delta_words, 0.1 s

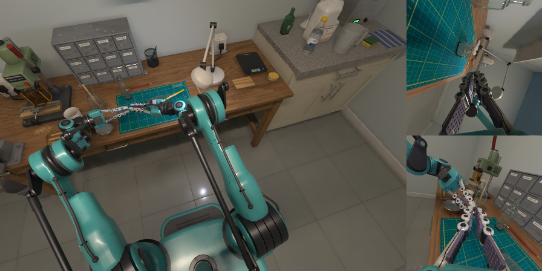R -358 739 612, -98 13 15, 13 -12 98, 7. L -410 751 606, 81 19 56, -17 -84 52, 7. Camera 865, 0 86 51, 100 0 0

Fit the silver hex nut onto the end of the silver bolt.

R left 1 away 2 tipnear 12 cw 4 tipleft 2 open 1 L right 1 tipaway 0 close 6
